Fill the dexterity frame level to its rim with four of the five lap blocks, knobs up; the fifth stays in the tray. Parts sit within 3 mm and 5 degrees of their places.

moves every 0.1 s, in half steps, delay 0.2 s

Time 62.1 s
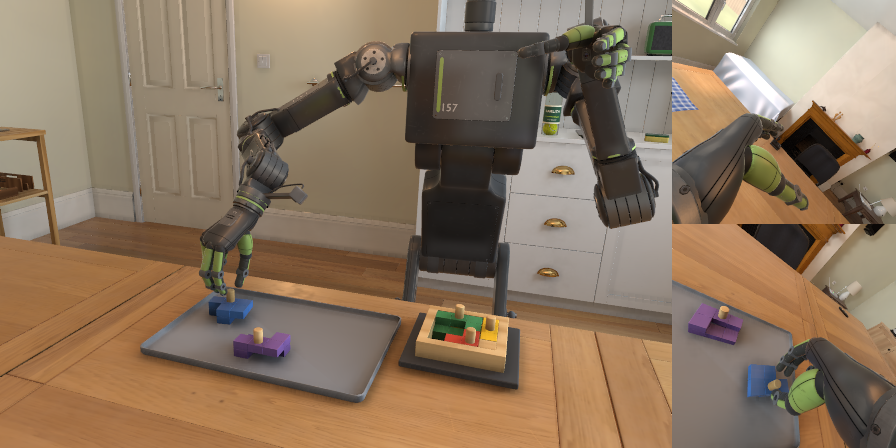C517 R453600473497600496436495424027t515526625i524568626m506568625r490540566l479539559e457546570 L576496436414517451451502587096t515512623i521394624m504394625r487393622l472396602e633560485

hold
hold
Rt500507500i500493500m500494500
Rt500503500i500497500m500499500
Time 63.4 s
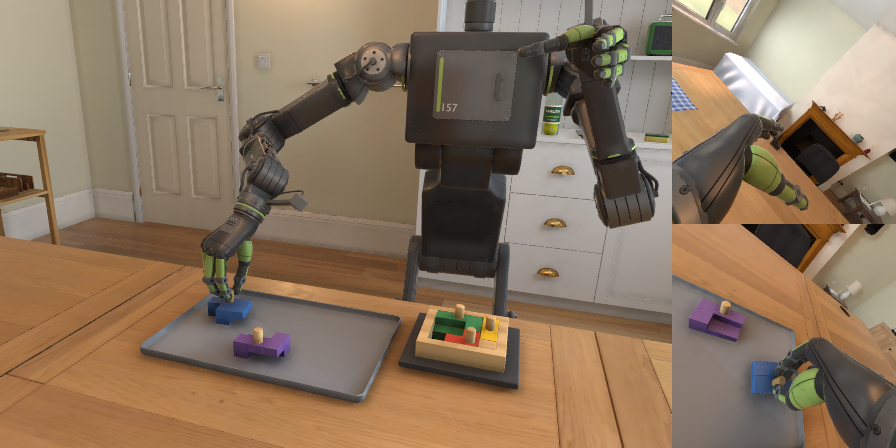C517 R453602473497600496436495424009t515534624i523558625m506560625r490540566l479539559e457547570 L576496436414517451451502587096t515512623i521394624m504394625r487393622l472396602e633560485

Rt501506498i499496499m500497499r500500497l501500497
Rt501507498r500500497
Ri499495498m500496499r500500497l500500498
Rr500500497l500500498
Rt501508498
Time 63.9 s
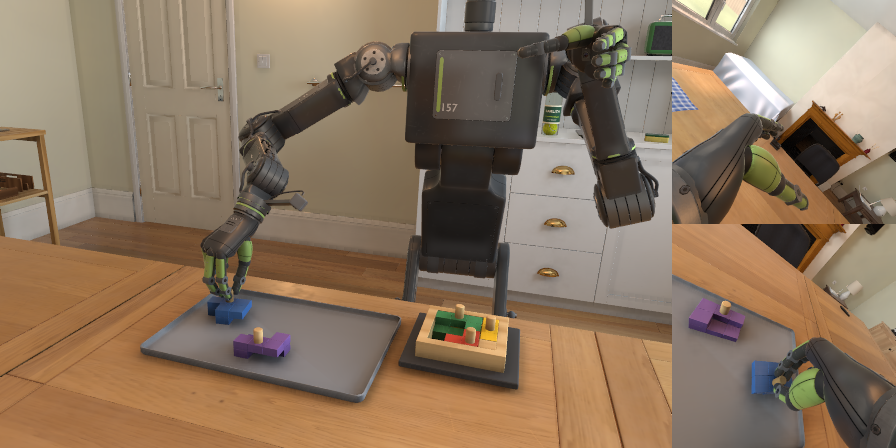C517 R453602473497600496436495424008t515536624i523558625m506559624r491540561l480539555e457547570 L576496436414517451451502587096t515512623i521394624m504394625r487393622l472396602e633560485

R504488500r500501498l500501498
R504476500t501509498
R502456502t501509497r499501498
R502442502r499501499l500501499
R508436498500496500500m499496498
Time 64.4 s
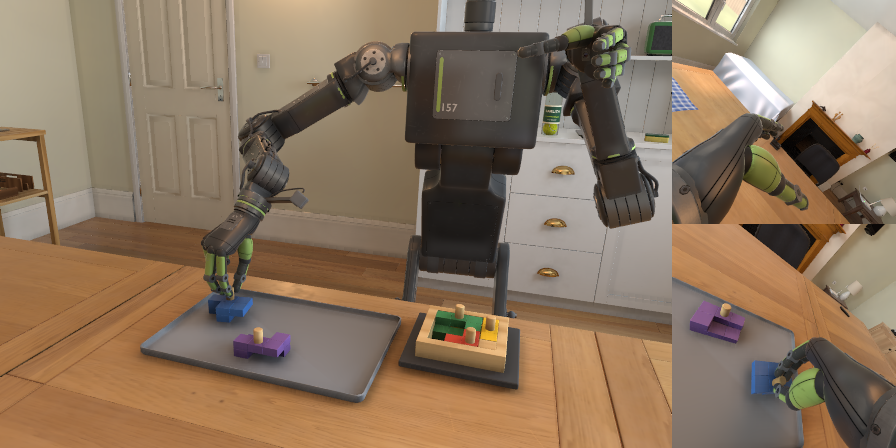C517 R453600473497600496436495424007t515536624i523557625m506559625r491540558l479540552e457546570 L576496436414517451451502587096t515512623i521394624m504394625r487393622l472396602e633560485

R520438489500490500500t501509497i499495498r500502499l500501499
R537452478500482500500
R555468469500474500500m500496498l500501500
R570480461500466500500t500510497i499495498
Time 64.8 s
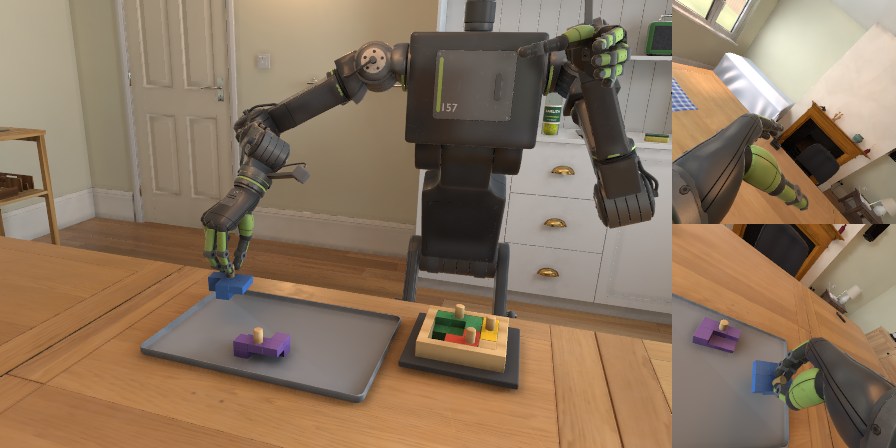C517 R454590473497600496437495422007t515536624i523557625m506559625r490541557l479541551e454542569 L576496436414517451451502587096t515512623i521394624m504394625r487393622l472396602e633560485

R576484456500464500500
R578488456500462500500
R580488458498462500500
R582488464498462500500e514510455
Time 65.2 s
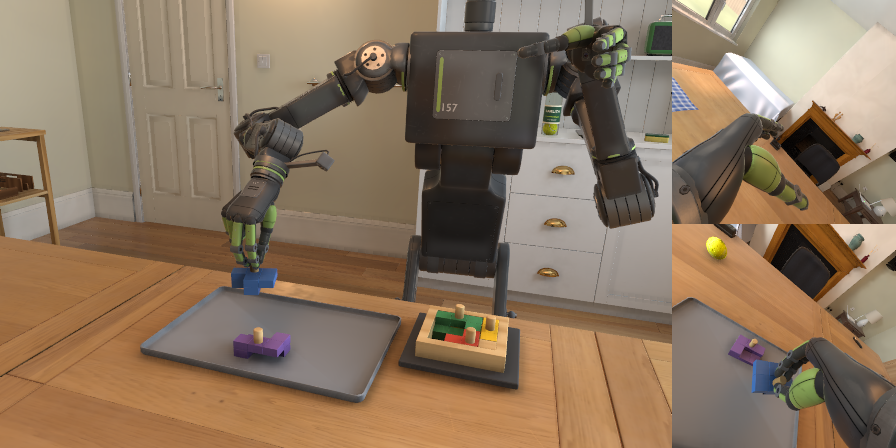C517 R468583464498600496458495409007t515536624i523557625m506559624r490543556l478542551e456545561 L576496436414517451451502587096t515512623i521394624m504394625r487393622l472396602e633560485

R587492468500462500500e516508455
R589494472500462500500
R593496474498462498500
R593498478498464498500
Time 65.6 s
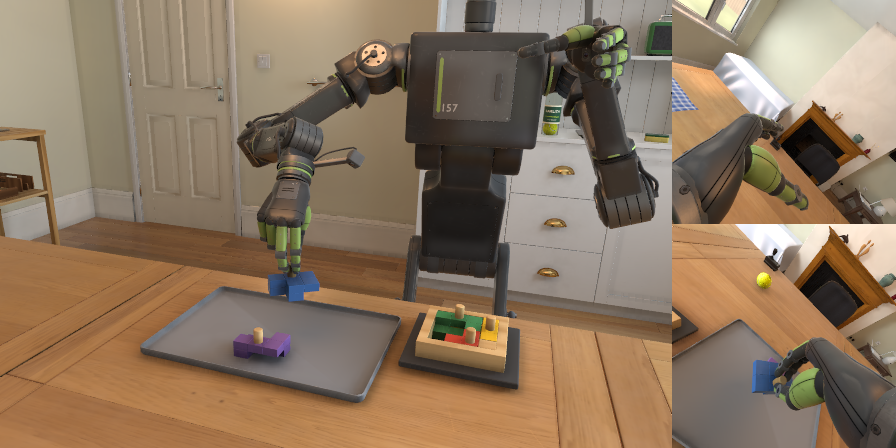C517 R486582455499600495485495401007t515536624i523557625m506559624r490543556l478542551e460547551 L576496436414517451451502587096t515512623i521394624m504394625r487393622l472396602e633560485

R593496480500464500500
R593496482500462502500
R591498486500462502500
R590500492500464504500
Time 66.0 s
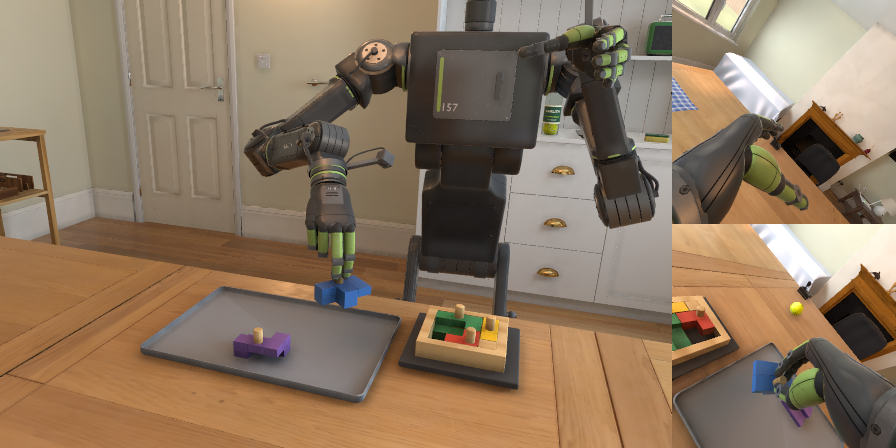C517 R506582450501600495513495401007t515536624i523557625m506559624r490543556l478542551e465550542 L576496436414517451451502587096t515512623i521394624m504394625r487393622l472396602e633560485

R586502498502464508500
R586502502502464508500
R586502502502464508500
R580504502502466508500
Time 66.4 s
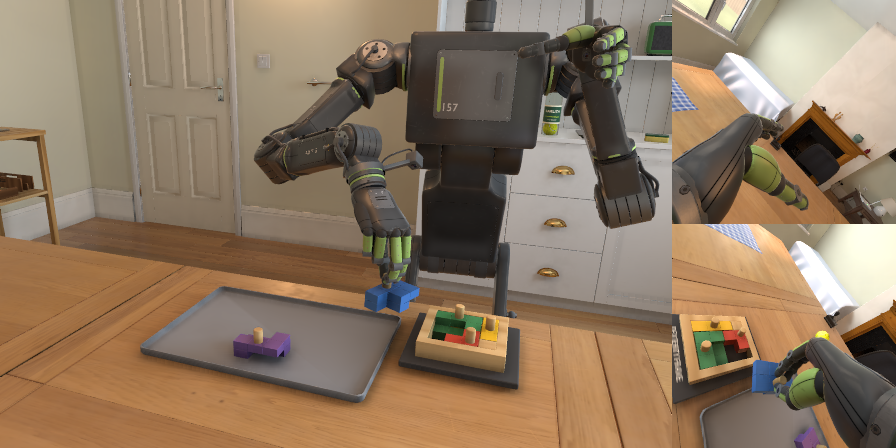C517 R525583447498600497540498408007t515536624i523557625m506559624r490543556l478542551e473552531 L576496436414517451451502587096t515512623i521394624m504394625r487393622l472396602e633559485

R570502501500470508500
R552500502500478504500
R534498504500486502500
R516498503500492502500
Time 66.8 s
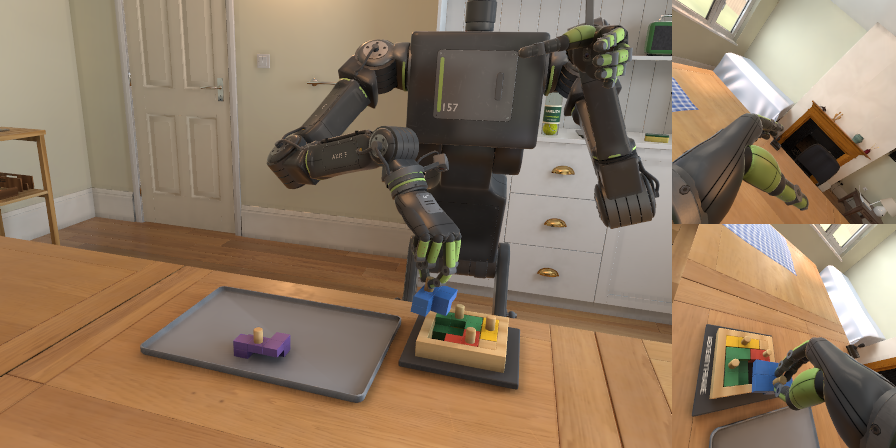C517 R541584447493600497561502421007t515536624i523557625m506559624r490543556l478542551e480552522 L576496436414517451451502587096t515512623i521394624m504394625r487393622l472396602e633559485

hold
hold
hold
hold
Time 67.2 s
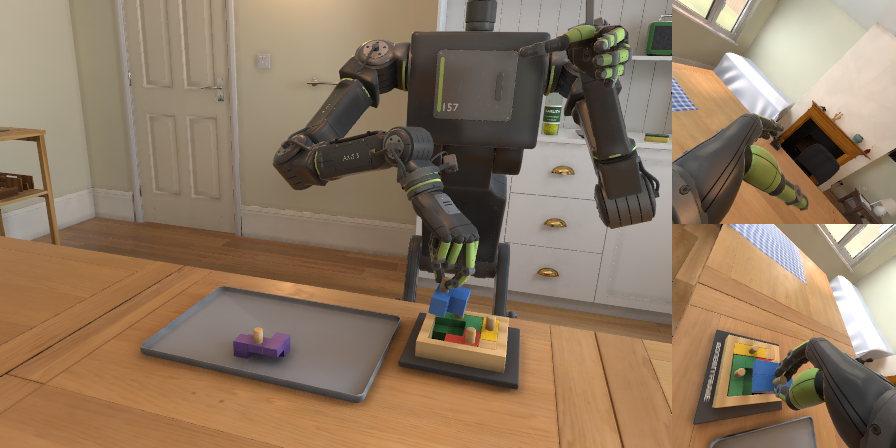C517 R546584447491600497567503426007t515536624i523557625m506559624r490543556l478542551e483551520 L576496436414517451451502587096t515512623i521394624m504394625r487393622l472396602e633559485

hold
R498498502
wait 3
R498512500502496496500
R498526500506490494500
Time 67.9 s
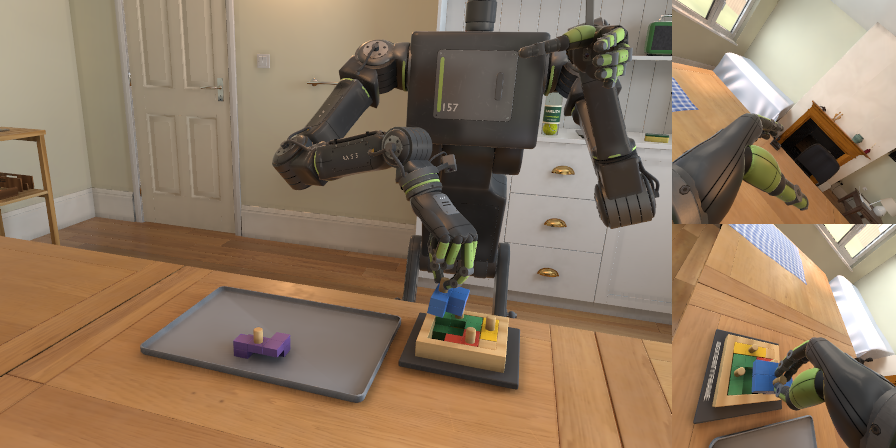C517 R546584447492600497567503426007t515536624i523557625m506559624r490543556l478542551e483551520 L576496436414517451451502587096t515512623i521394624m504394625r487393622l472396602e633560485

R498530500
R500526502
R500524502
R502518502
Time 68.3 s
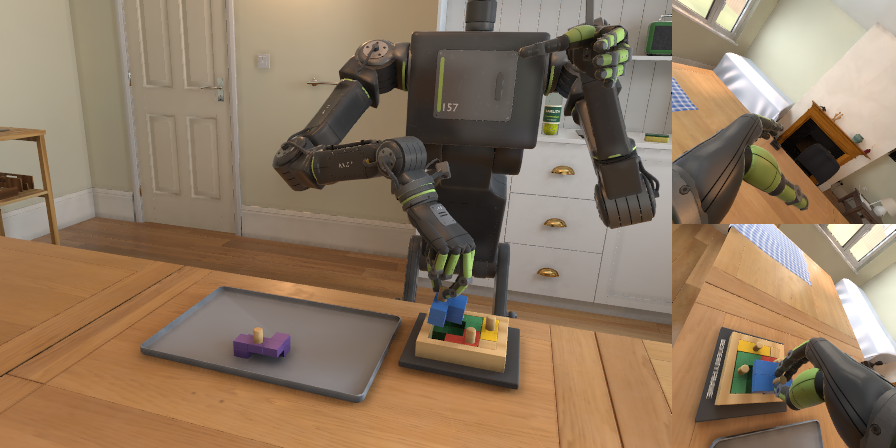C517 R545589447494600499570503429007t515536624i523557625m506559624r490543556l478542551e483552521 L576496436414517451451502587096t515512623i521394624m504394625r487393622l472396602e633560485

R508510500
R510502498498500498500
R502500500498500492500
R492504502497500484500
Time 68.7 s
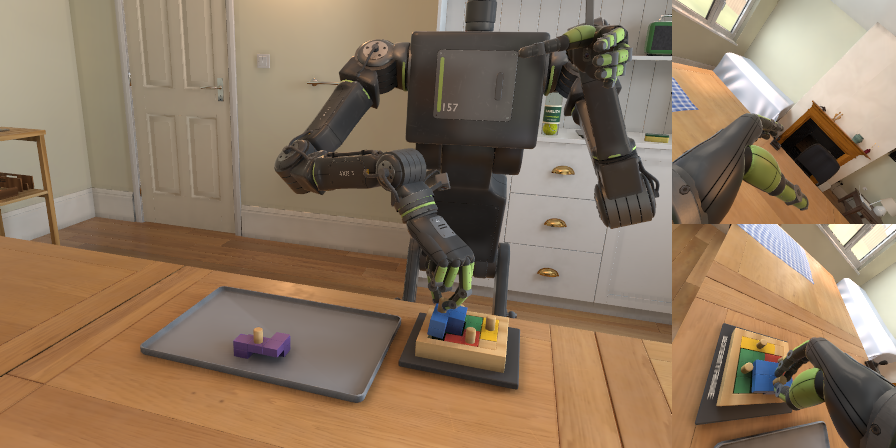C517 R546593447494600499570503429007t515536624i523557625m506559624r490543556l478542551e484554522 L576496436414517451451502587096t515512623i521394624m504394625r487393622l472396602e633559485

R486508503493500482500
R486508503489498486500
R490508504494498492500
R496508502498500496500
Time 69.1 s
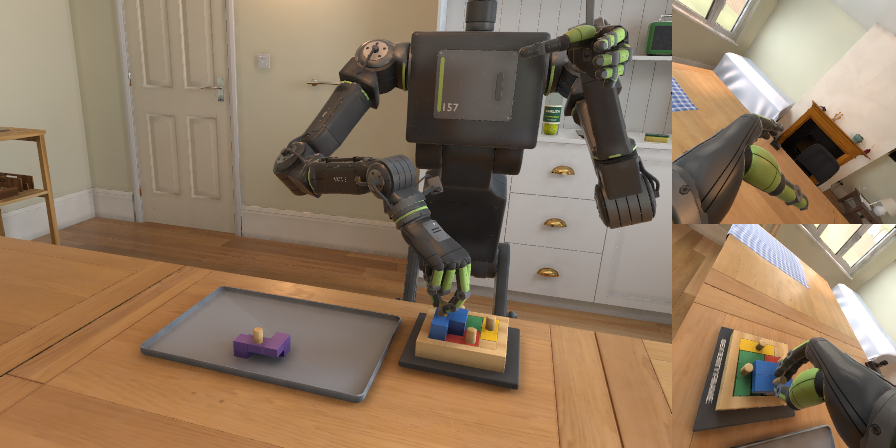C517 R545594447503600496570495429007t515536624i523557625m506559624r490543556l478542551e482556525 L576496436414517451451502587096t515512623i521394624m504394625r487393622l472396602e633559485

R502510502
R502510502500500498500
R500512502500500496500
R498514504
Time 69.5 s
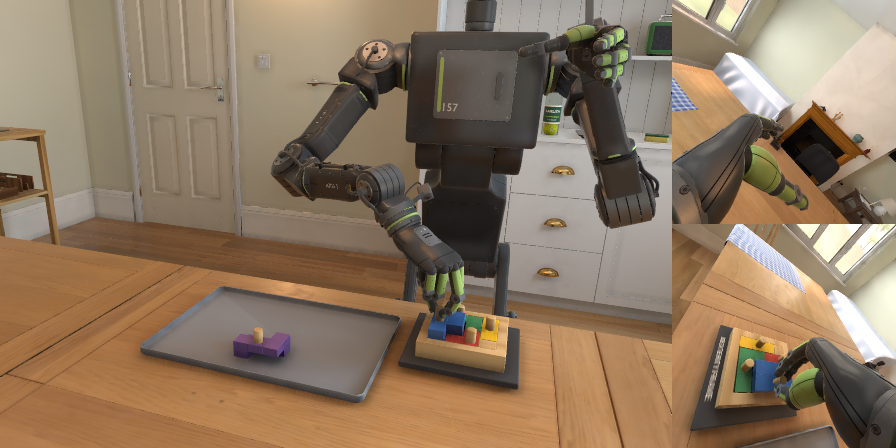C517 R544597447507600493570490429006t515536624i523557625m506559624r490543556l478542551e481557528 L576496436414517451451502587096t515512623i521394624m504394625r487393622l472396602e633560485

R500510504t500509497i500495499m500494498
R502504502
R502502500504500502500
R502502500506500504500t499507498i499497499m500495498
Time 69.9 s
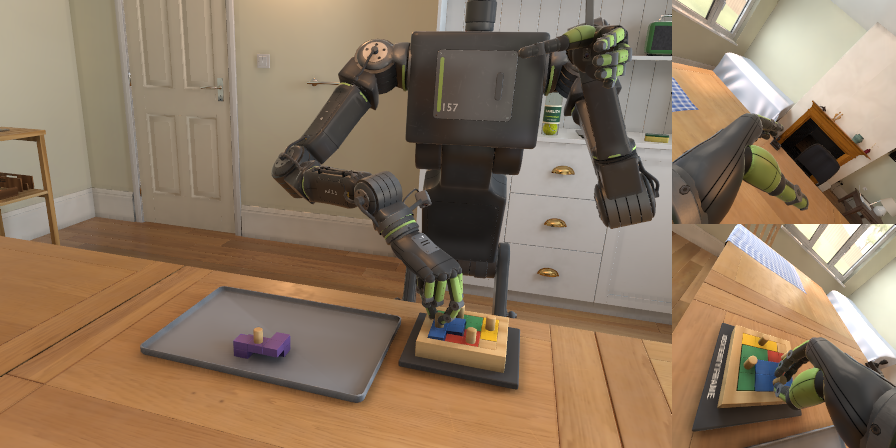C517 R544600447509599493570489429006t515537624i523557625m506559624r490543556l478542551e481558529 L576496436414517451451502587096t515512623i521394624m504394625r487393622l472396602e633560485

R502500500504500504500t499505498i499498499m500496498
R500500502502500502500
hold
hold
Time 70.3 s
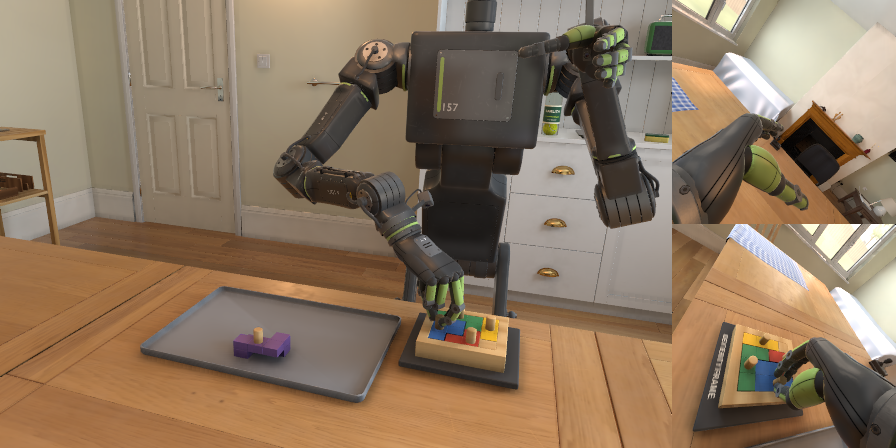C517 R544600447507600496570492429007t515536624i524556625m506559625r490543556l478542551e482558528 L576496436414517451451502587096t515512623i521394624m504394625r487393622l472396602e633559485

Rt500505499m500497499
Rt500502500i500499500m500499500
Rt500499500i500501500m500501500
Rt500497500i500503500m500503500
Rt500495500i500505500m500504500
Rt500496500
Rt500498500i500504500
Rt500498500i500503500m500501500r500499504l500500503
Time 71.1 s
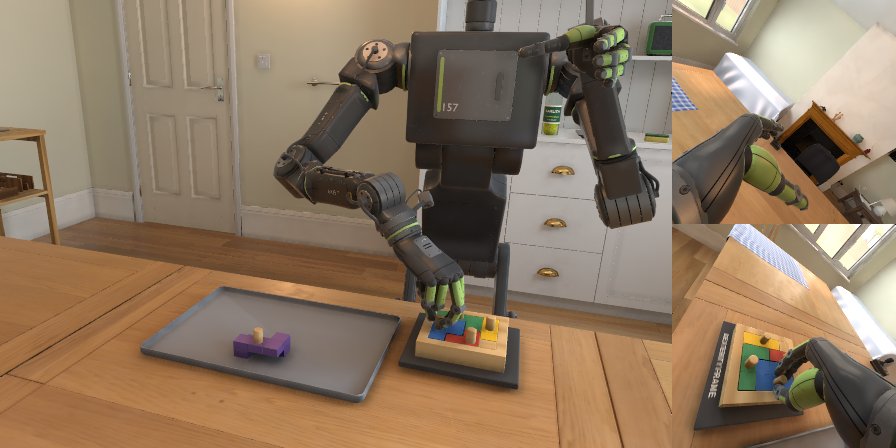C517 R544601447507600497570493429013t514533624i524560625m506562625r490543556l478542551e482558528 L576496436414517451451502587096t515512623i521394624m504394625r487393622l472396602e633560485

R502496500m500501500l501498505
R502490500i500502500r500497504l500499503
R500480502m501501500r500499505l501498505
R500464502r500499505
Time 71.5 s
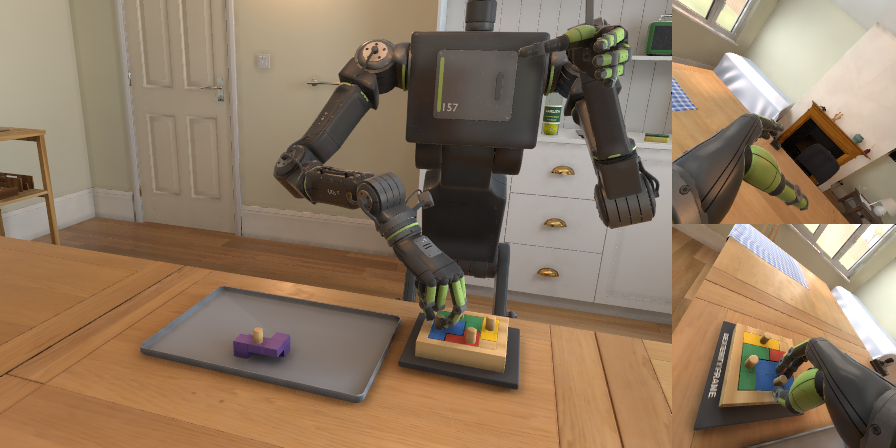C517 R544600447507600497570493429019t514530624i524564625m506564625r490542559l478541554e482558528 L576496436414517451451502587096t515512623i521394624m504394625r487393622l472396602e633560485

R500452502498502500500t501493501i500507501m500507501r500501503
R500442506494504498500t501481501i500518501m500519501r500500502l500500502
R498438510488506497500t500470501i500527501m500525501
R499436514480510495500t500466499i500534499m500530501
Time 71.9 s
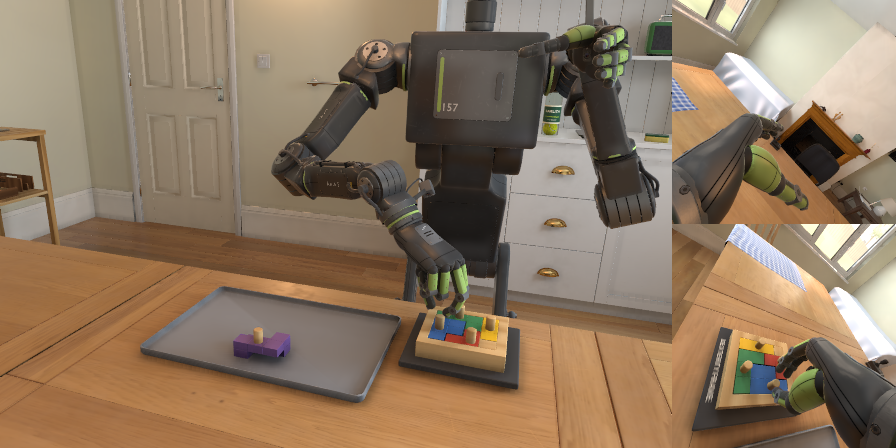C517 R544594447507600496570492429023t515528624i524566625m506566625r490540565l479539558e481556527 L576496436414517451451502587096t515512623i521394624m504394625r487393622l472396602e633559485

R499440516474512493500i500524498m500525499
R499442518470514491500t500487498
R499444518468516491500
R499444520468518491500
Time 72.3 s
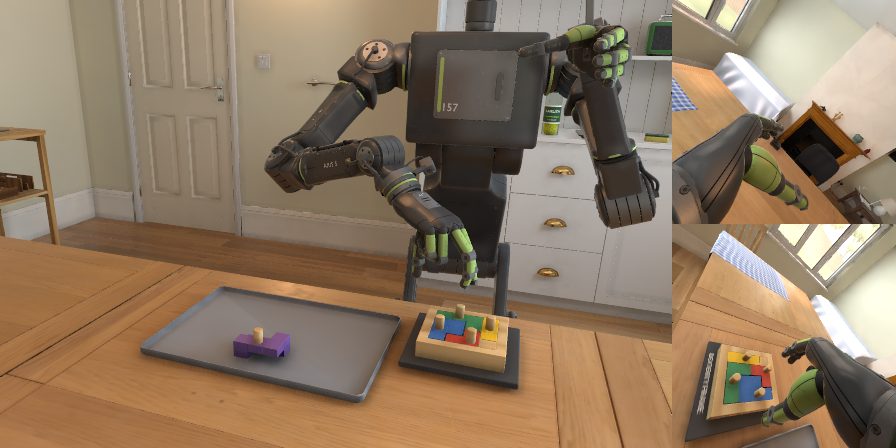C517 R544581448510598482564480426094t515492624i524603625m506600627r490540566l479539560e477556531 L576496436414517451451502587096t515512623i521394624m504394625r487393622l472396602e633560485

R499446518470516493500
R499452516472514493500
R501460514476512493500
R500470510482510495500e507516522
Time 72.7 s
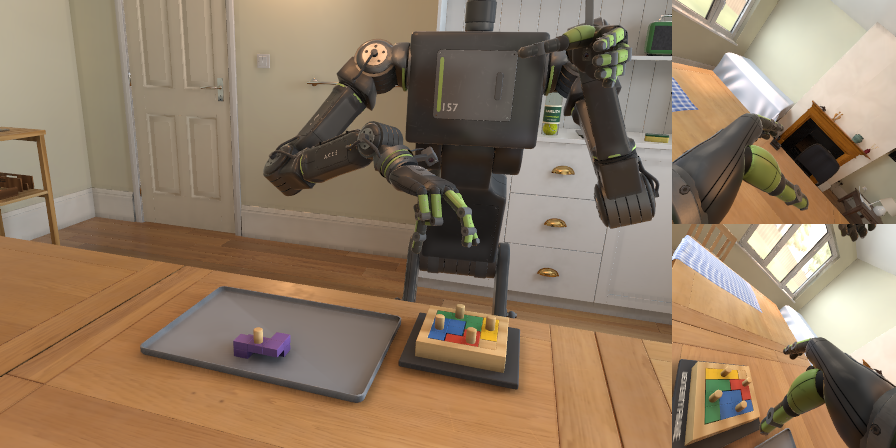C517 R544569451512590458553458426096t515488623i524606624m506606625r490540566l479539560e475561541 L576496436414517451451502587096t515512623i521394624m504394625r487393622l472396602e633560485

R500480508488506499500
R500490504
hold
hold
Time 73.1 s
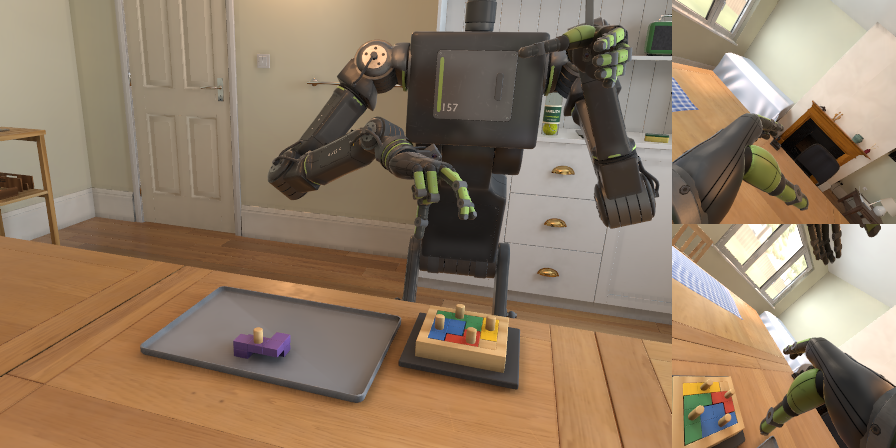C517 R543562453511583445546447429096t515488623i524606624m506606625r490540566l479539560e477564546 L576496436414517451451502587096t515512623i521394624m504394625r487393622l472396602e633560485

hold
hold
hold
hold
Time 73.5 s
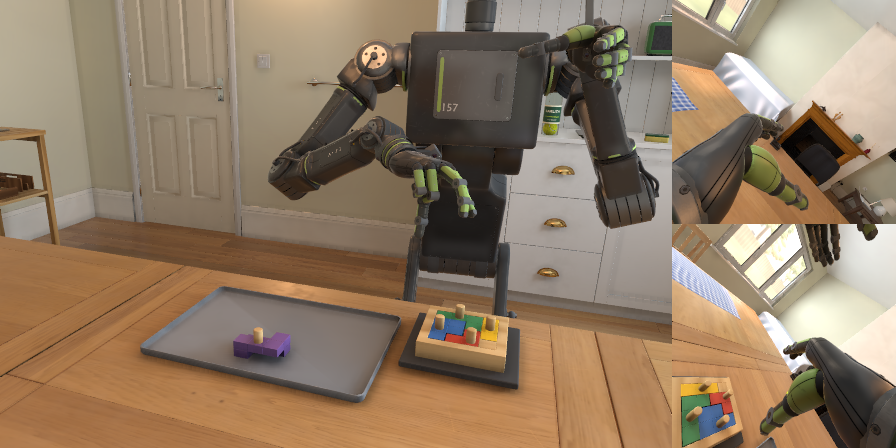C517 R543562453511582444546446430096t515488623i524606624m506606625r490540566l479539560e477564546 L576496436414517451451502587096t515512623i521394624m504394625r487393622l472396602e633560485

R502498502
hold
hold
hold
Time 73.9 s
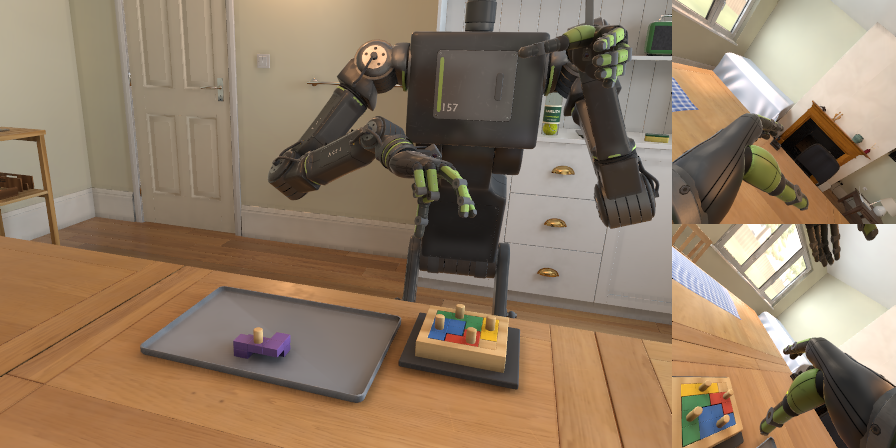C517 R543562453511582445547446430096t515488623i524606624m506606625r490540566l479539560e477564546 L576496436414517451451502587096t515512623i521394624m504394625r487393622l472396602e633560485

hold
hold
hold
hold
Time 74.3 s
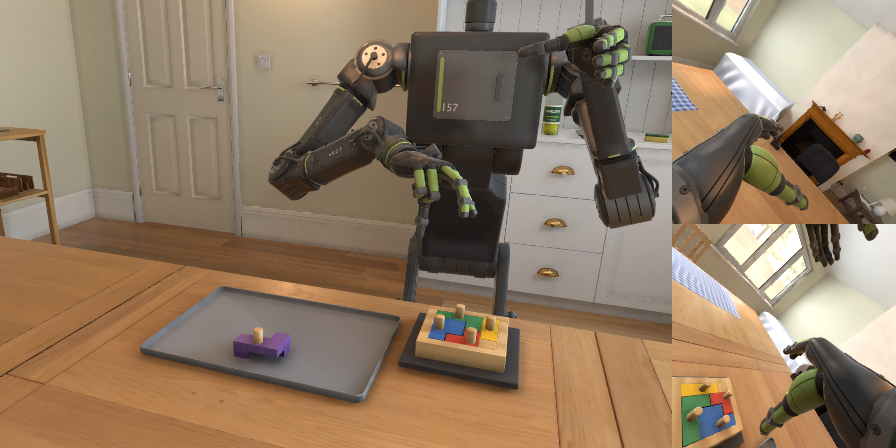C517 R543562453511582445547446430096t515488623i524606624m506606625r490540566l479539560e477564546 L576496436414517451451502587096t515512623i521394624m504394625r487393622l472396602e633560485

done
